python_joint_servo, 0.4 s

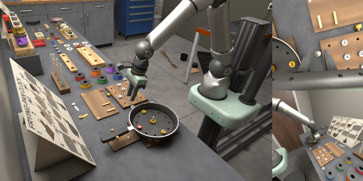R joints 16 19 5 113 -2 36 -1, 529 -98 81, 22 -4 -98, -15 -99 0, 29. Torso joints 452. Camera 915 482 600, -48 -67 -57, -84 54 6
arm.servo_j([0.277, 0.324, 0.089, 1.977, -0.037, 0.620, -0.021])
arm.gripper.move(0.029)
torso.move(0.452)

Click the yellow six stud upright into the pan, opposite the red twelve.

arm.servo_j([0.007, 0.364, -0.199, 1.953, -0.205, 0.594, 0.813])
